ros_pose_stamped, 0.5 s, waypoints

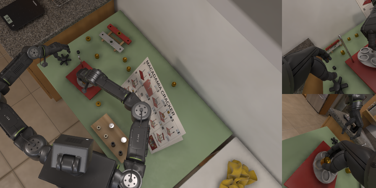R 499 216 74, 0 0 -100, 35 94 0, 18, tips 13 21 104, 19 51 105, 4 52 105, -9 36 47, -18 35 43. L 590 361 115, 15 -29 -95, -84 46 -27, 40, tips 12 -13 105, 20 -66 105, 6 -65 105, -8 -34 56, -18 -33 50. Base. Camera 32 -213 1550, 32 7 -94, 33 -94 4
right_pose: {position: {x: 0.4992, y: 0.2163, z: 0.0737}, orientation: {x: -0.179, y: -0.984, z: 0.000, w: 0.000}}
right_gripper: {position: 0.0175}
right_thumb: {thumb_x: 0.0130, thumb_y: 0.0211, thumb_z: 0.1044}
right_index: {index_x: 0.0192, index_y: 0.0509, index_z: 0.1050}
right_middle: {middle_x: 0.0045, middle_y: 0.0516, middle_z: 0.1050}
right_ring: {ring_x: -0.0086, ring_y: 0.0362, ring_z: 0.0469}
right_little: {little_x: -0.0183, little_y: 0.0352, little_z: 0.0426}
left_pose: {position: {x: 0.5902, y: 0.3614, z: 0.1154}, orientation: {x: 0.492, y: -0.855, z: 0.164, w: 0.007}}
left_gripper: {position: 0.0400}
left_thumb: {thumb_x: 0.0124, thumb_y: -0.0130, thumb_z: 0.1045}
left_index: {index_x: 0.0196, index_y: -0.0658, index_z: 0.1053}
left_middle: {middle_x: 0.0057, middle_y: -0.0653, middle_z: 0.1052}
left_ring: {ring_x: -0.0084, ring_y: -0.0340, ring_z: 0.0558}
left_little: {little_x: -0.0180, little_y: -0.0326, little_z: 0.0501}
base: {forward: 0.0000, left: 0.0000, turn_left: 0.000}

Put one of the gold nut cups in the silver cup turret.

right_pose: {position: {x: 0.4989, y: 0.2161, z: 0.0640}, orientation: {x: -0.176, y: -0.984, z: 0.000, w: 0.002}}
right_gripper: {position: 0.0025}
right_thumb: {thumb_x: 0.0148, thumb_y: 0.0434, thumb_z: 0.0967}
right_index: {index_x: 0.0173, index_y: 0.0392, index_z: 0.1004}
right_middle: {middle_x: 0.0045, middle_y: 0.0416, middle_z: 0.1010}
right_ring: {ring_x: -0.0089, ring_y: 0.0357, ring_z: 0.0465}
right_little: {little_x: -0.0178, little_y: 0.0344, little_z: 0.0432}
left_pose: {position: {x: 0.5901, y: 0.3615, z: 0.1154}, orientation: {x: 0.492, y: -0.855, z: 0.164, w: 0.007}}
left_gripper: {position: 0.0403}
left_thumb: {thumb_x: 0.0125, thumb_y: -0.0131, thumb_z: 0.1046}
left_index: {index_x: 0.0197, index_y: -0.0659, index_z: 0.1053}
left_ring: {ring_x: -0.0085, ring_y: -0.0341, ring_z: 0.0550}
left_little: {little_x: -0.0178, little_y: -0.0325, little_z: 0.0501}
base: {forward: 0.0000, left: -0.0001, turn_left: 0.000}
